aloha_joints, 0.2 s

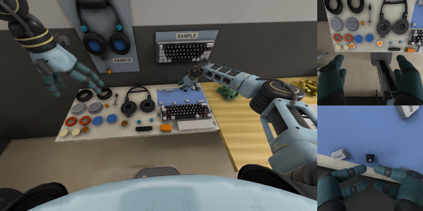R joints 76 37 -90 66 -101 57 99, 646 -228 24, 33 13 -94, -37 93 -1, 12, tips 18 -14 109, 19 14 109, -19 14 109, -19 -14 109. L joints 122 61 -95 114 -66 104 -35, 396 240 302, 0 0 -100, 0 -100 0, 112, tips 19 66 131, 19 -66 131, -19 -66 131, -19 66 131. Torso joints 719. Camera 126 -5 558, 57 -4 -82, -8 -100 0
[2.130, 1.073, -1.663, 1.992, -1.159, 1.821, -0.611, 1.00, 0.019, 0.066, 0.131, 0.019, -0.066, 0.131, -0.019, -0.066, 0.131, -0.019, 0.066, 0.131, 1.327, 0.644, -1.574, 1.148, -1.755, 0.995, 1.728, 0.11, 0.018, -0.014, 0.109, 0.019, 0.014, 0.109, -0.019, 0.014, 0.109, -0.019, -0.014, 0.109, 0.719]

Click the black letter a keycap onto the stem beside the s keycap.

[2.129, 1.073, -1.664, 1.992, -1.159, 1.821, -0.611, 1.00, 0.019, 0.066, 0.131, 0.019, -0.066, 0.131, -0.019, -0.066, 0.131, -0.019, 0.066, 0.131, 1.301, 0.636, -1.573, 1.123, -1.751, 0.967, 1.712, 0.11, 0.018, -0.013, 0.109, 0.019, 0.014, 0.109, -0.019, 0.014, 0.109, -0.019, -0.014, 0.109, 0.719]
